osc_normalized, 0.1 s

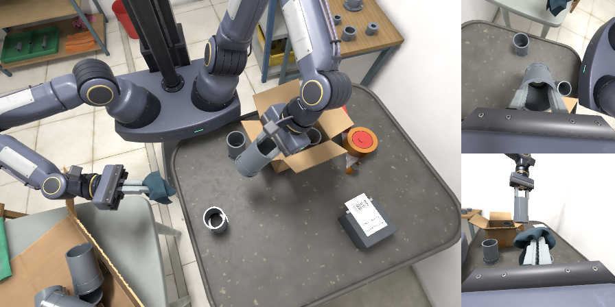R 413 -83 278, 22 97 -6, 96 -21 21, 3. L 395 227 314, 0 -45 -89, -96 -26 13, 38. Base. Camera 630 118 867, -40 4 -91, 22 97 -5

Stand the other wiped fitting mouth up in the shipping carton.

[0.000, 0.000, 0.000, 0.000, 0.000, 0.000, 1.00, -0.041, 0.066, -0.009, 0.062, -0.087, -0.181, 0.06, 0.000, 0.000, 0.000]
